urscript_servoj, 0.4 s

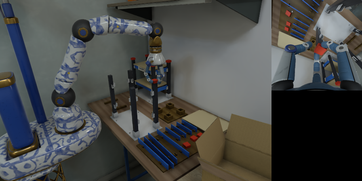R joints 31 20 11 81 -3 79 -110, 496 -182 294, 0 2 -100, 0 100 2, 30, tips 0 -23 146, 20 12 146, -21 12 147. Torso joints 576. Base. Camera -74 -931 649, 47 79 -40, 84 -53 -7
servoj([0.5437, 0.3556, 0.1905, 1.4151, -0.0524, 1.3839, -1.9256])
rq_move(200)
set_thumb([0.000, -0.023, 0.146])
set_index([0.020, 0.012, 0.146])
set_middle([-0.021, 0.012, 0.147])
set_torso([0.576])
set_base([0.000, 0.000, 0.0000])

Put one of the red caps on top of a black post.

servoj([0.5433, 0.3545, 0.1904, 1.4166, -0.0529, 1.3822, -1.9247])
rq_move(195)
set_thumb([0.000, -0.029, 0.146])
set_index([0.020, 0.014, 0.145])
set_middle([-0.020, 0.014, 0.146])
